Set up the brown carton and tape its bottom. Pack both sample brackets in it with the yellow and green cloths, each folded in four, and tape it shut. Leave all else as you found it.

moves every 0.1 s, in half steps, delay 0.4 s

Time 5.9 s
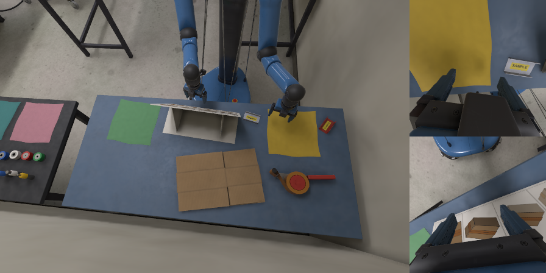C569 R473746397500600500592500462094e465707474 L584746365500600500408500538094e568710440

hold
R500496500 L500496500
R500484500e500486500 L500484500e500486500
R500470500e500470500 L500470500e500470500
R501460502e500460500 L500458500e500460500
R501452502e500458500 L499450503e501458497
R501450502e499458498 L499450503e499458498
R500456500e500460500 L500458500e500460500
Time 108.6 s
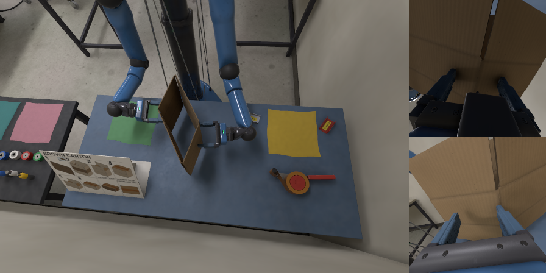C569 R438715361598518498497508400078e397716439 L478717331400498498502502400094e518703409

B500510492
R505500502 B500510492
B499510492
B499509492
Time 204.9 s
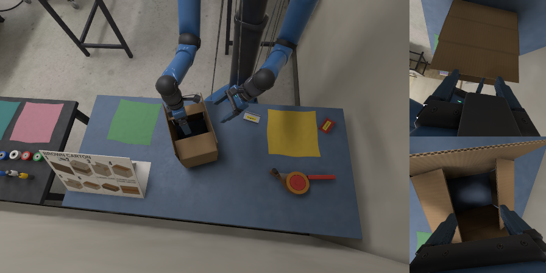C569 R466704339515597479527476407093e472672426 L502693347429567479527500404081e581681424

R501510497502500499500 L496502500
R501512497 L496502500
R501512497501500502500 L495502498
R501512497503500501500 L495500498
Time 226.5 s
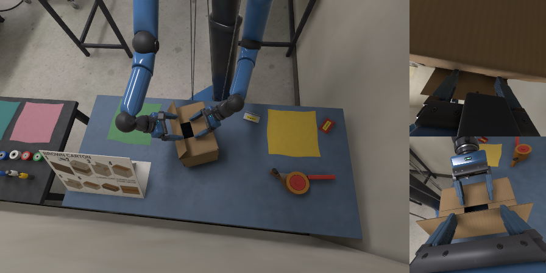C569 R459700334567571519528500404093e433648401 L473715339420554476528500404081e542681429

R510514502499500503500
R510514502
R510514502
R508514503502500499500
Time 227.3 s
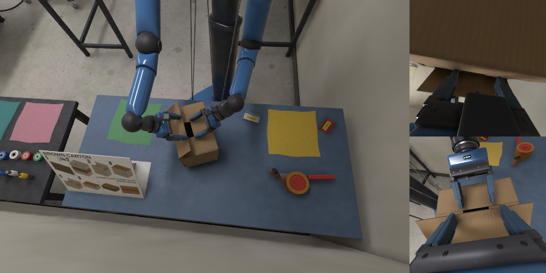C569 R463703335567572519528500404093e435651402 L472715338420554476528500404081e542681429

R508516503503500496500
R508514503503500496500
R507512501503500496500
R507512501
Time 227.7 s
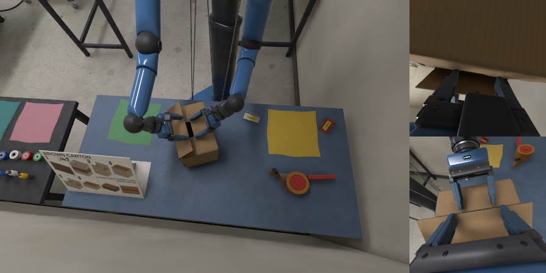C569 R465705336569570520528500404093e435650402 L472715339420554476528500404081e542681429

hold
hold
R502506499
hold
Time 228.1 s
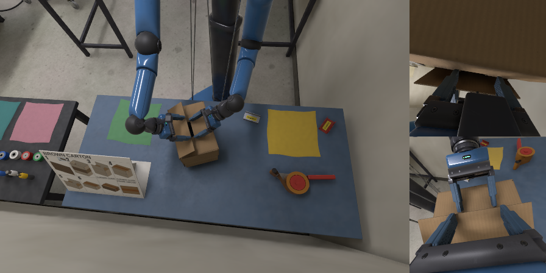C569 R466707336571568521528500404093e435649401 L472715338420554476528500404081e542681429

hold
hold
R502506499501500497500 L503512501
L505510502503500496503
R503508501503500496500 L507510505
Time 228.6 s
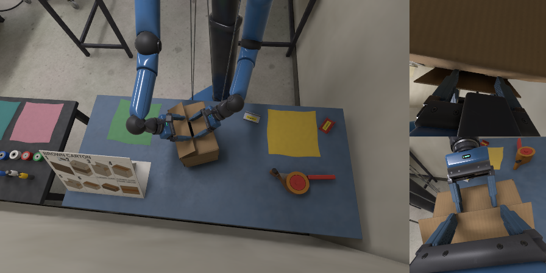C569 R466707336571568521528500404093e435649401 L472715339420555477528500404081e542681429

R504510500504502494500 L508508507501500497506
R507510501504502494500 L510508506
R507512501504504494500 L510506506501500497504
R506514499503506492500 L511506508
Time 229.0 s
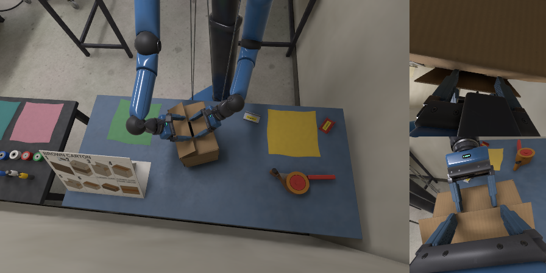C569 R466707336572566521528500404093e435649400 L473715339420555477528500404081e542681429

R507514496501508493500 L510506506
R510512497501510493500 L508506507
R510514497501512493500 L506506508502500499503
R511514495501514493500 L505506506
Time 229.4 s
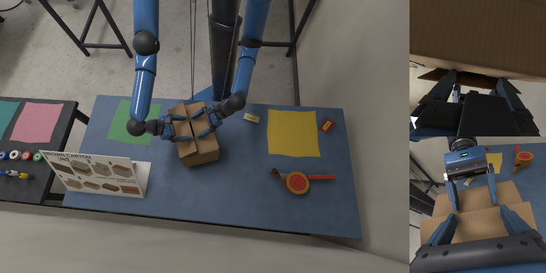C569 R467709336576562521526500403094e434646399 L475715340420556477528500404091e543680431

R511512495499516494500 L505506506
R512512496500518496500 L507506505
R512512496500518496500
R511512495499518494500 L502506504
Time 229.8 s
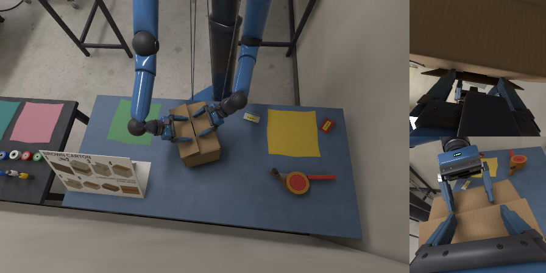C569 R469711336580557516519501402094e433647399 L476715342420556477528500404094e543680432

R508510494499518494500 L502506504
R508510494500516496500 L502506504
R506510495500516496500
R507510496500516496500 L501506502
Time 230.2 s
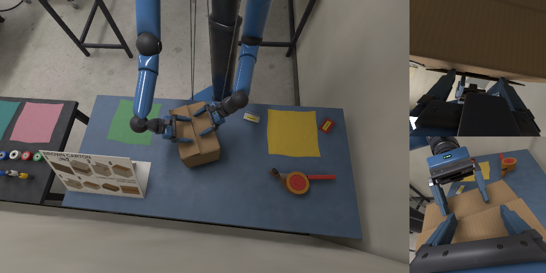C569 R471713335583555508509501400094e434653405 L477715342420556477528500404094e543680434

R507510496499516498500
R507508496502512499500
R504506498502508499500
R502506499
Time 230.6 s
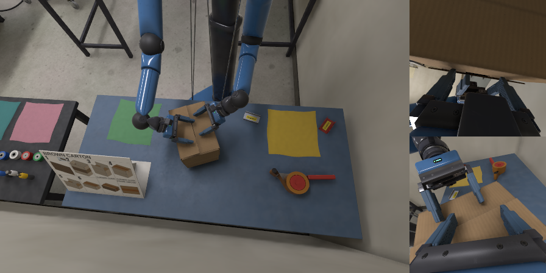C569 R473714334586551496495500400094e435659411 L478715343420555477528500404094e543680434

hold
hold
hold
L503504501
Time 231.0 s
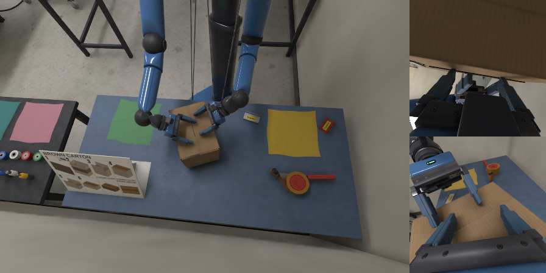C569 R474714334586549488487499401094e436663416 L478715343420556477528500404094e543680434

L505500502
L509494504501500497500
L513488504
L519482502501500497500
L524480499500502496500
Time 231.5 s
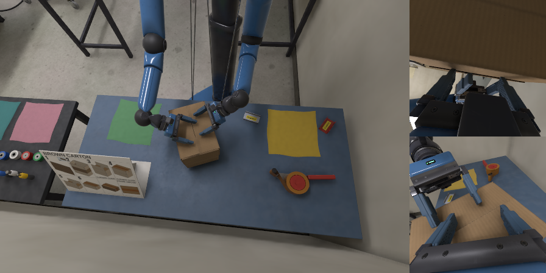C569 R474714333586549488487499401094e436663416 L478715343420556477528500404094e543680434

L530488487498502492500
L536496473497500490496
L541508457496500487500
L547518443496502482500
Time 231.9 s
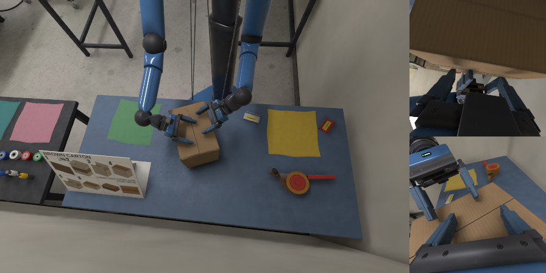C569 R474714333586549488487500401094e436663416 L481712344421557477528500404094e543680436

L555524432495502480496
L561528425494500479496
L564528423493500477495
L571534424494500474500
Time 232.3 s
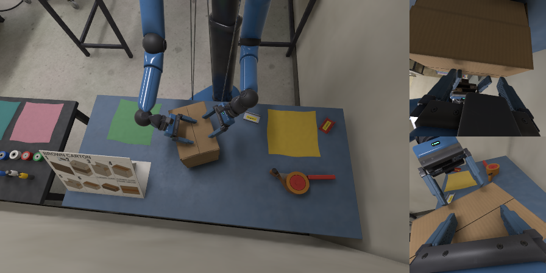C569 R474714334586549488487500401094e436663416 L490712337427564476527494404090e541680432

L579538420496502473496
L577534421494502474500
L580516428495502476497
L585506442497502477500
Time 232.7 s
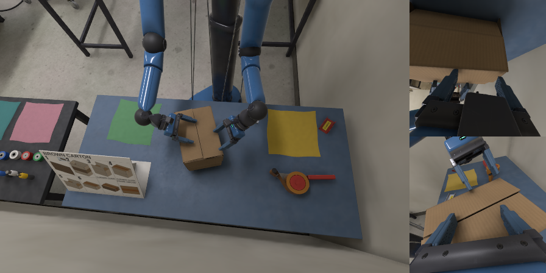C569 R474714334586549488487500401094e436663416 L503715321436572474524487404083e539681417

L587498450500502478497
L589496453501502479500
L591494454501502479497
L595492457503502479500
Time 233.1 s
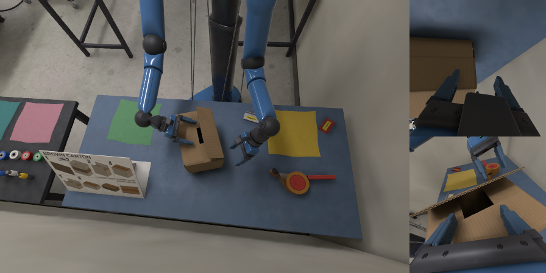C569 R474715332586549489487500401094e436663416 L521722304450582473519480404077e541679401

L597488461505502479496
L596486468506502481500
L597480474507502483497
L597476480507502483500
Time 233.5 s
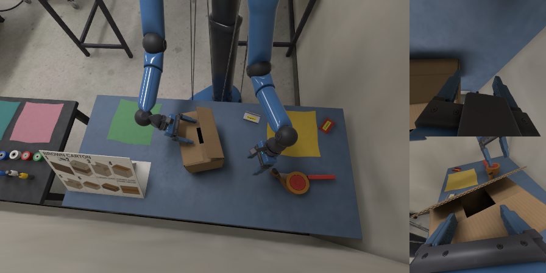C569 R474715334586549489487500401094e436663416 L541720293463589475513478403071e546675387

L597472485507502483497
L597472487508502485500
L597468492510502484497
L596466499511502486500
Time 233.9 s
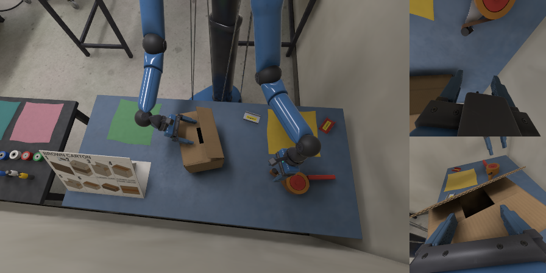C569 R474715333586549489487500401094e436663416 L562717285475595480509481402064e552669375

L594462504511502486497
L594460509511502486500
L590458511510502488500
L582460512511502490496
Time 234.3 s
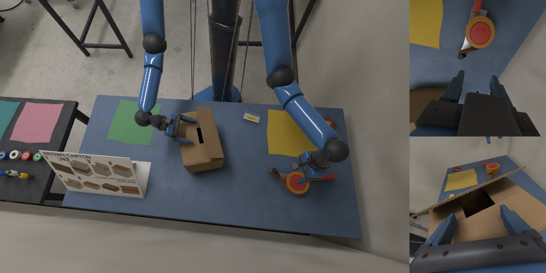C569 R474715333586549489487500401094e436663416 L581711283485598485506486401058e561661365

L570466514512502492500
L557472512508502494500
L539478507504500496500
L525486505504500496500
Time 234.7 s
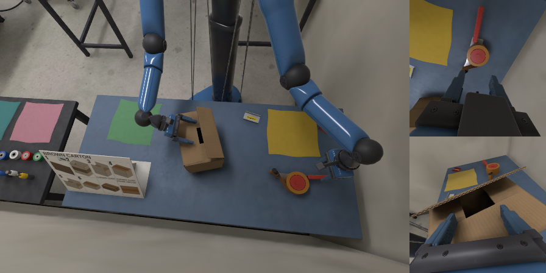C569 R474715333586549489487500401094e436663416 L605701284495600494503494400050e570651359

hold
L502498499
hold
hold
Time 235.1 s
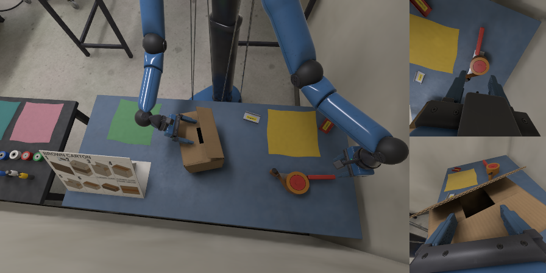C569 R474715333586549489487500401094e436663416 L616696286499600499502499400051e576644355

hold
L500502500
L500506500
R498502501e500514504 L498510501e499514503
Re502524508 L498514501e498520501
Re502526508 L500518500e500522500
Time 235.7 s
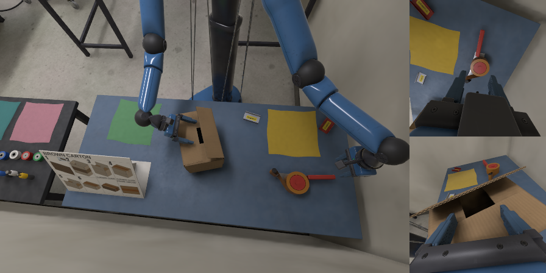C569 R474715333586549489487500401094e436663416 L617695286500600500501500400051e577643355

Re501526506 L501518497e500522500
Re501530506 L500524500e500526500
Re501532506 L500528500e500530500
Re501534506 L500530500e500532500
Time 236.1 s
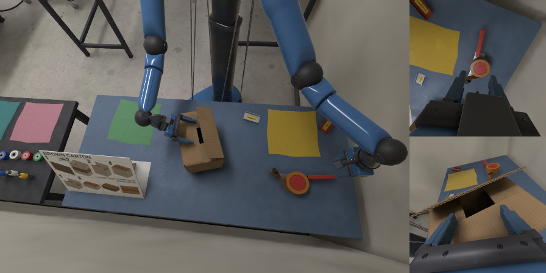C569 R474715334586549489487500401094e436666417 L617698286500600500501500400051e577645355

R500500500e501536506 L500532500e500534500
Re500540504 L500534500e500538500
Re500542504 L500538500e500540500
Re499542503 L500540500e500540500
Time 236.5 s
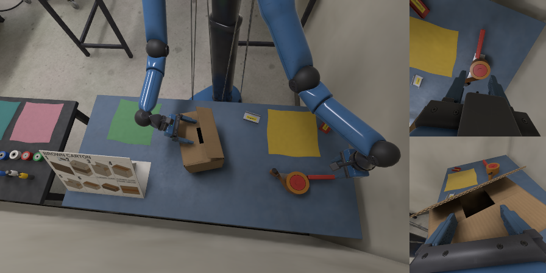C569 R474715334586550489487500401094e436672418 L617704286500600500501500400051e577651355

Re501540502 L500540500e500542500
Re500540500 L500542500e498542501
Re500540500 L500542500e498542501
Re499540498 L500542500e500542500
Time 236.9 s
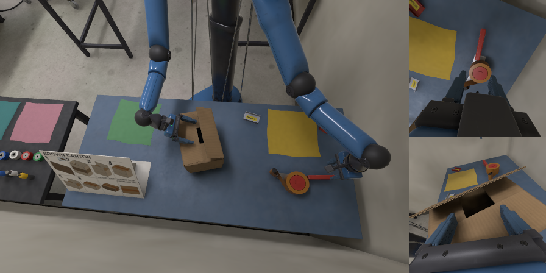C569 R474715333586550489487500401094e436681419 L617712286500600500501500400051e577659355

Re498540496 L500544500e500544500
Re500540496 L499544498e498544501
Re500538496 L499542498e498544501
Re499538494 L500540500e500542500
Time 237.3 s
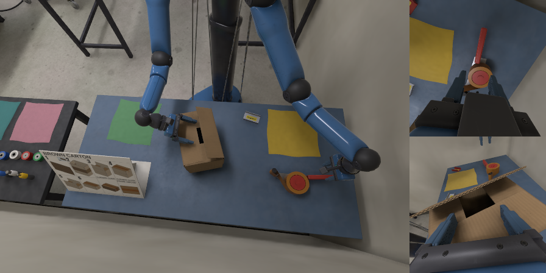C569 R474715334586550489487500401094e436691419 L617721286500600500501500400051e577668355

Re499536494 L500540500e501542502
Re498534492 L500538500e500542500
Re498534492 L500536500e500540500
R499502498e498530492 L500532500e500536500
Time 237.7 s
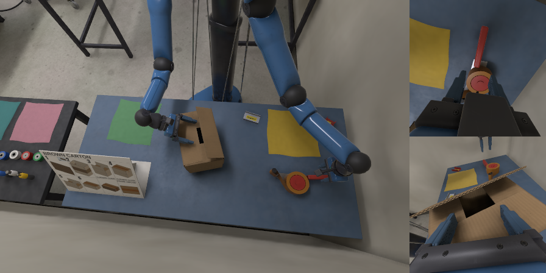C569 R474715334586550489487500401094e436700418 L617732286500600500501500400051e577678355

Re499526494 L500530500e498532501
Re499522494 L500526500e498528501
Re500520496 L500524500e498526501
Re500516496 L500522500e498522501
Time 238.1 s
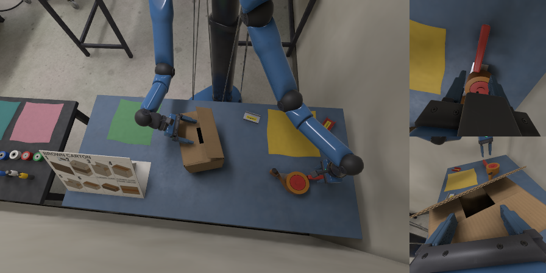C569 R474715334586550489487500401094e436708416 L617740286500600500501500400051e577687355

L500518500e499516503
L500514500e496512502
R498504501 L498510501e498510501
hold
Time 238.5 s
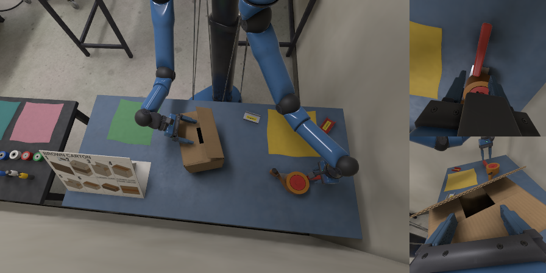C569 R474715333586550489487500401094e435713415 L617746286501600500501500400051e577693355

hold
hold
hold
L500506500
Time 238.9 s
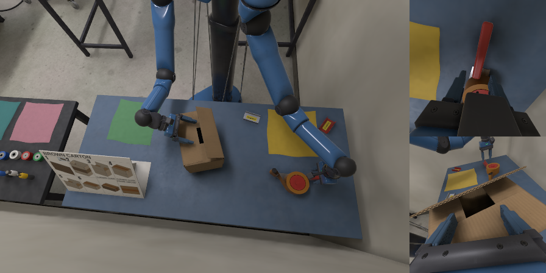C569 R474715334586550489487500401094e435715414 L617749286500600500501500400051e577696355

L500512500
L500520500500502500500
L498528501498502501497
L497532504498502501500
L499532503
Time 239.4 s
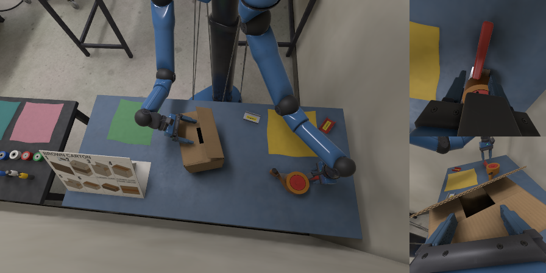C569 R474715334586550489487500401094e435715414 L617750286500600500501500400051e577696355

L498530501500502500500
L498526501
L500522500
L500520500
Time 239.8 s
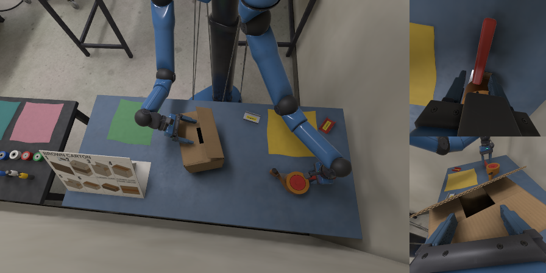C569 R474715334586550489487500401094e435715414 L617756287500600500500500400051e576698356

L499518498
L500516500
L500510500
L500508500
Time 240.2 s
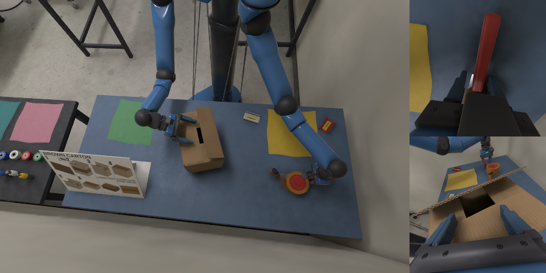C569 R474715334586550489487500401094e435715414 L616762287500600500499500400048e576698356

hold
hold
hold
L500500500500500500460
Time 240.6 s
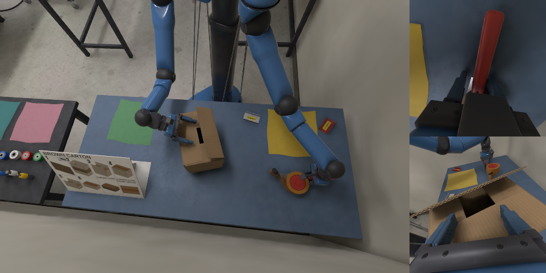C569 R474715334586550489487500401094e435715414 L616765287500600500499500400048e576697356

L500500500500500500460
L500498500500500500460
hold
L500500500
L500500500500500500462
L500500500
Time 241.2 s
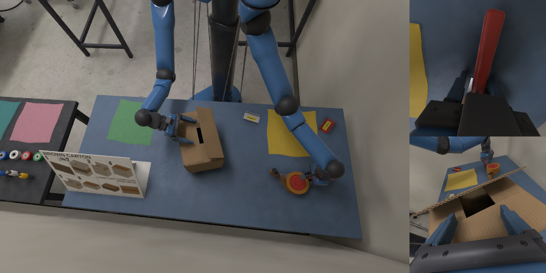C569 R474715334586549489487500401094e435715414 L616765287500600500499500400048e576697355

hold
hold
hold
hold
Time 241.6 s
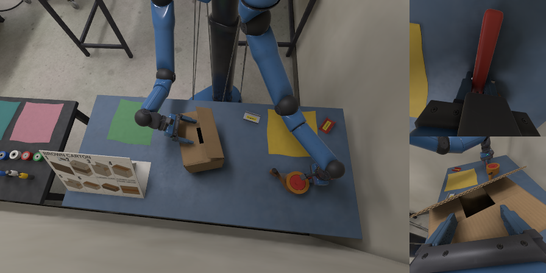C569 R474715334586549489487500401094e435715414 L616765287500600500499500400026e577697355

hold
L500498500
L500496500
L500492500
L500488500
L498484501
L496482502
L497480504
L495476507
L493472508
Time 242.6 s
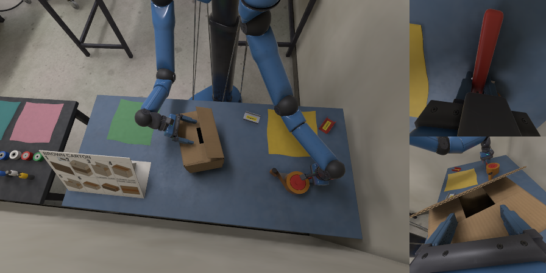C569 R474715333586550489487500401094e435715414 L617764287501600500499500400026e576698356

L493472508
L493474508
L494478510
L495482507
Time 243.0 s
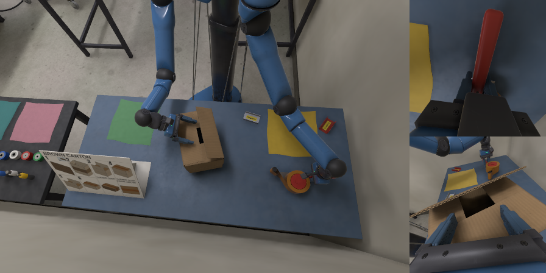C569 R474715333586550489487500401094e435715414 L616761287501600500499500400026e575699357

L497486504
L498492501
L498494501499500503500
hold
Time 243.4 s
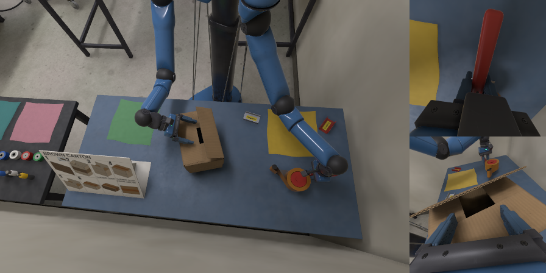C569 R474715333586550489487500401094e435715414 L615755289501600500499500400026e574702359

hold
R500502500
R500494500e500492500 L500488500e500492500
R498478501e500478500 L500472500e500476500
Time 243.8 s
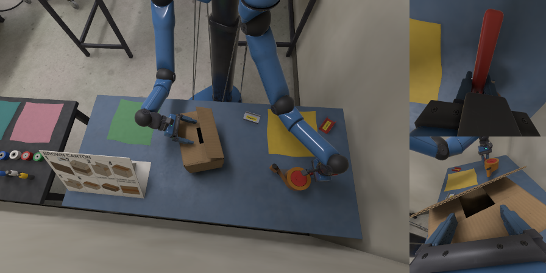C569 R474715333586550489487500401094e435715414 L614754290500600500499500400026e574702359

R498462501e500464500 L500456500e502462499
R498450501e499458498 L498446501e502458499
R498452501e499458498 L498448501e500460500
R498458501e500460500 L498456501e500460500
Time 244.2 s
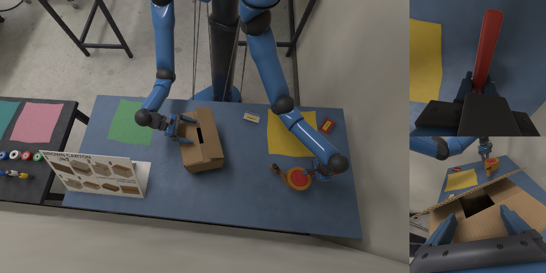C569 R474714333586550489487501401094e435714414 L614752290500600500499500400026e574702359

R500462500e501462502 L498460501e500460500
R500462500e501462502 L498460501e500460500
R499464503e501462502 L498460501e500460500
R499470503e500464504 L499468503e501460502
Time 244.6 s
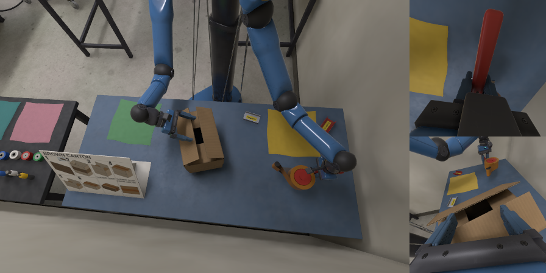C569 R474703333586550489487500401094e435706413 L614742290500600500499500400026e574693359

Re500478504 L499482503e501476502
hold
L500498500
hold
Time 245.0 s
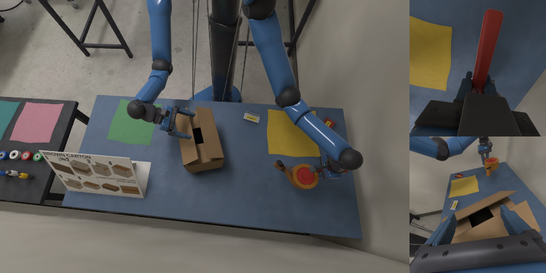C569 R474695333586550489487500401094e435697413 L614734290500600500499500400026e574685359

hold
R500498500500502500500 L497492504496502502500
R502498499 L494490505492504502500
R504498498500504500500 L491488509489508501500
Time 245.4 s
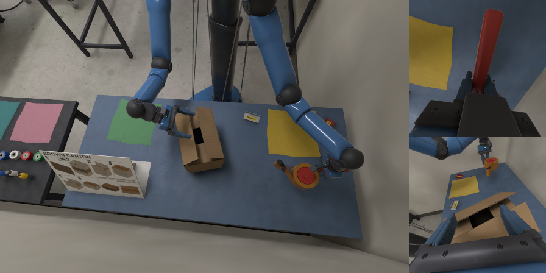C569 R474695333586550489487500401094e435694414 L614733290500600500499500400026e574682359

R504500496500506500500 L489486510487512502500
R505502493500506500500 L487484513483514502500
R507502492500508500500 L484480517478516500500
R509502491499508503500 L480478519478518500500
